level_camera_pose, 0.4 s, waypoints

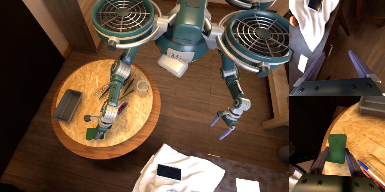R -252 822 172, -46 86 -20, -3 21 98, 52. L 425 896 198, -24 89 -38, -28 32 91, 80. Camera 882, 0 90 43, 100 0 0
R437706293454586480497521598052 L606724300476589462472532591080

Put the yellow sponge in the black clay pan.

R437706293454586480497521598050
